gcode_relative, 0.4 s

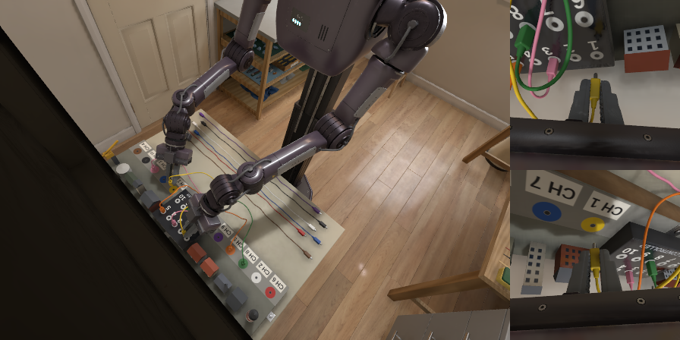R 584 -121 898, 52 33 -79, -53 85 0, 11. L 660 76 925, 59 -17 -79, 28 96 0, 11. Base. Camera 738 342 1661, -45 -32 -84, -70 71 10

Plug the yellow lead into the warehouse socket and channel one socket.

T1 G91 G1 X0.3 Y0.5 Z-2.3 A0.2 B0.0 C0.1 S0.0
T2 G91 G1 X0.2 Y0.2 Z-1.6 A0.0 B0.0 C0.0 S0.0
